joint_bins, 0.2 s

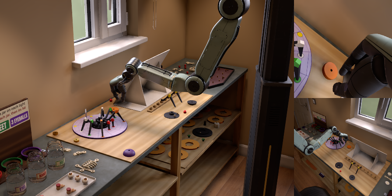R joints 20 16 87 -22 -66 14, 630 -274 113, -8 -21 -97, 81 -58 6, 9, tips 20 36 149, 21 76 150, 8 52 88, -13 48 80. Torso joints 723. Base. Camera 281 1857 979, 9 -92 -37, -100 -10 1

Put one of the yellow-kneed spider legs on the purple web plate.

134 120 138 104 107 160 20 128 128 128 128 128 128 128 128 128 128 128 128 128 128 128 128
